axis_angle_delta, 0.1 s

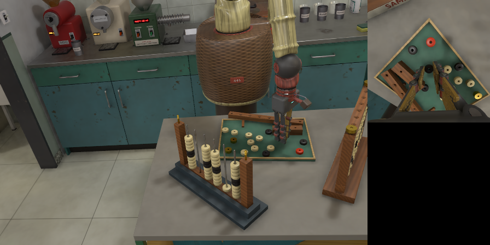R 556 143 47, -1 0 -100, 69 -73 0, 24. Base. Camera 1549 -78 781, -83 -12 -54, -6 99 -12

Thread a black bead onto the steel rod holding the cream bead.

position: 1.3 -1.1 4.2; rotation: -0.08 0.99 0.08 0.2; gripper: 1.9
base: 0.0 0.0 0.0
